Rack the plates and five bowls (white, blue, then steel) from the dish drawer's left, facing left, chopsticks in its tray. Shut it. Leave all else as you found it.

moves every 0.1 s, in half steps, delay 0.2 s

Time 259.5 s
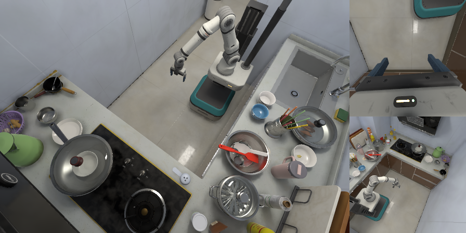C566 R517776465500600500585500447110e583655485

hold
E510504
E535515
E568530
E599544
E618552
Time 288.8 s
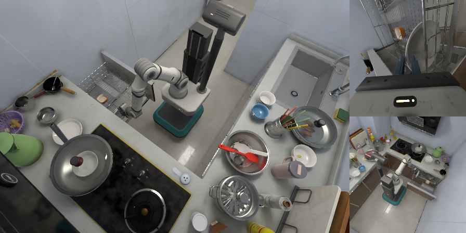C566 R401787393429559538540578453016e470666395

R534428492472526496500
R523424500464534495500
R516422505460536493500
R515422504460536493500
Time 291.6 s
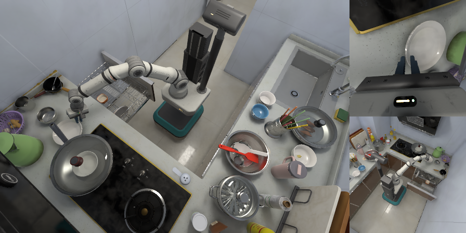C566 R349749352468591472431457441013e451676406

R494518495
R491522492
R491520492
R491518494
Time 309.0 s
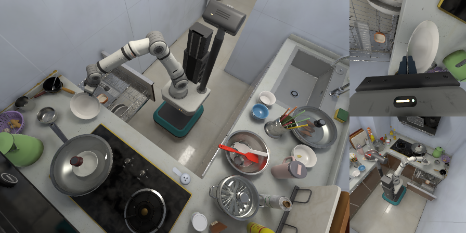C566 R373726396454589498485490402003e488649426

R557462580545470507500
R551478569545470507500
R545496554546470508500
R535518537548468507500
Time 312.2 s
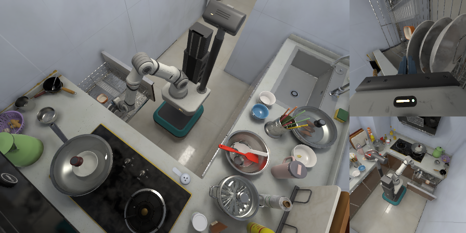C566 R385786405428558539539580454003e462668403

R493522500498500497513
hold
R497498502
R498500504
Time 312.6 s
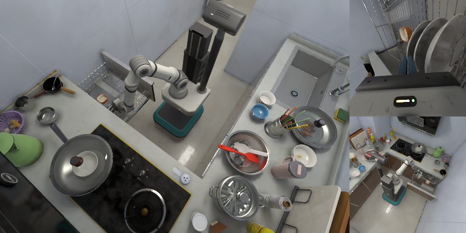C566 R384790405430560538540578452009e460670402

hold
R500502503
hold
hold
R514490495
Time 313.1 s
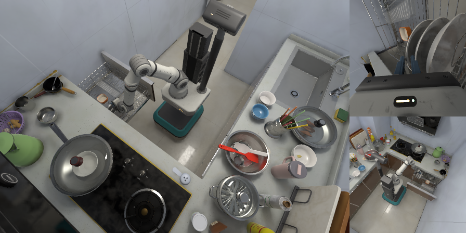C566 R383790405430560538540578452016e460670403

R527474490
R541452485
R550434487
R553408498
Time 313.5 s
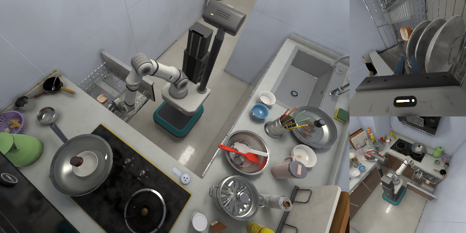C566 R388784403430560538541578452016e466665403

R554388509503498500500
R549376516514494499500
R542374516531490495500
R527382512549488489500
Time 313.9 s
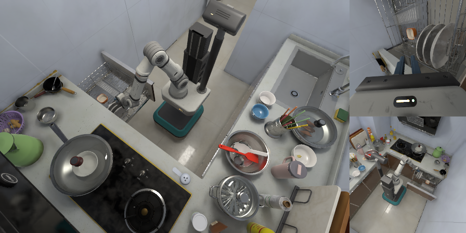C566 R400761404428558539541580457016e486652413

R514390509565486484503
R507396510573488478500
R507396510573492471500
R510398507571496465500
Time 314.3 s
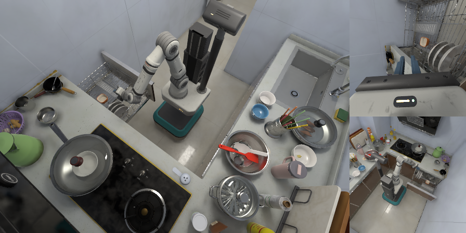C566 R404737407430546555554584498020e498647419

R513404508566502461500
R514416505553506461500
R514430505541508465500
R510450503529506471500
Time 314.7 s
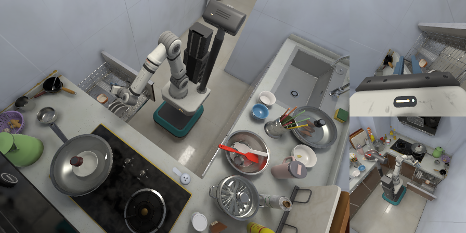C566 R407717408441535573574559532019e500647419

R504470502518504481500
R501486502508502491500
R501496502
hold
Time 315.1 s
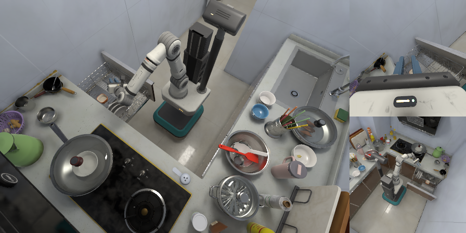C566 R408709408448532580583541537019e499647418

hold
B499500501
B494500508
B485500522
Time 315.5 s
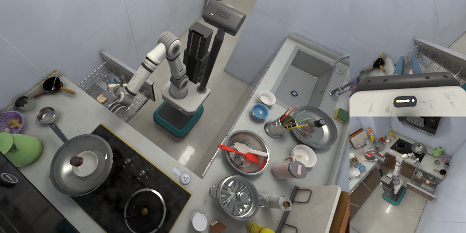C566 R408709409448532580583541537019e499647419

R503498500 B474499541
B464499558
B457499574
R500500500 B452498588
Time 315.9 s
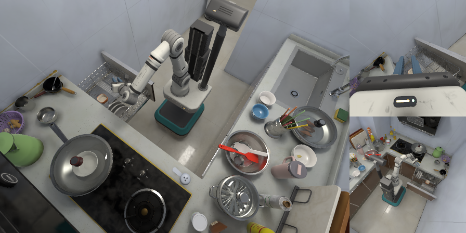C566 R416709409443532576580541543019e507647426

R501500497 B449497599
B449497605
B452497603
B458496599
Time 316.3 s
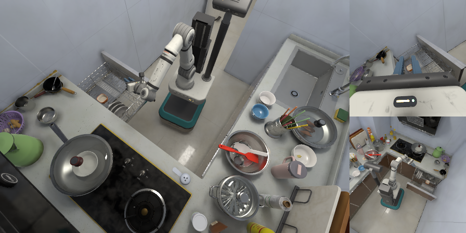C566 R436709409431532565572542556019e522647441

B465496588
B475496573
B485494550
R495500503
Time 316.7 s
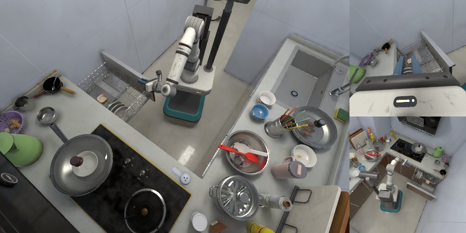C566 R457709405420532551560542569019e535647452

hold
R496500503
hold
R500500502
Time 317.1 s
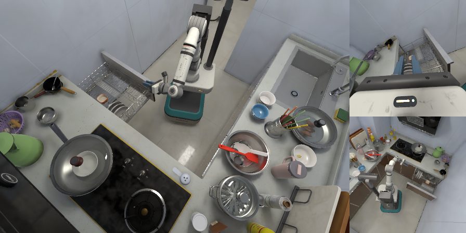C566 R460709403418532548557541571019e537647453

hold
hold
hold
hold
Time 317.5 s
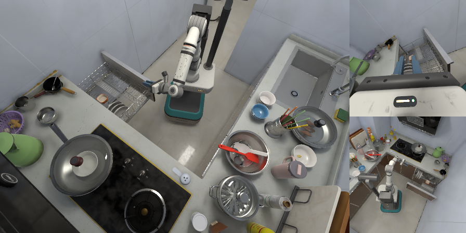C566 R460709403418532547557541571019e537647453

R517502493502494500500 B500500500
R540506483504488499500
R568510472506480499500
R590512470508472499500
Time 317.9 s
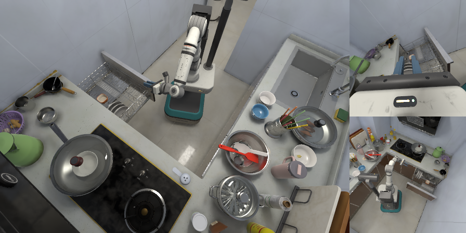C566 R466710399415531543553540575019e538647453

R612516467510464498500
R626518466512458498500
R631518471512456500500
R632520475512456500500
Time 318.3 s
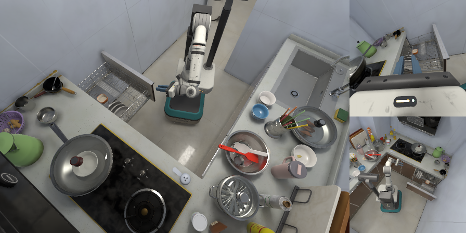C566 R491713393406529520530533590019e545645459

R634520479510454500500
R637518485511452502500
R636516491509452503500
R636516491509452503500
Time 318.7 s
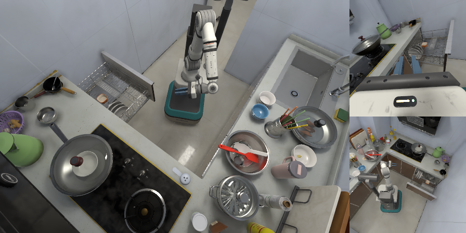C566 R517717389404527493501526596019e550645464

R639514494507454503500
R641514496505454503500
R642512500504456501500
R643510504502458502500
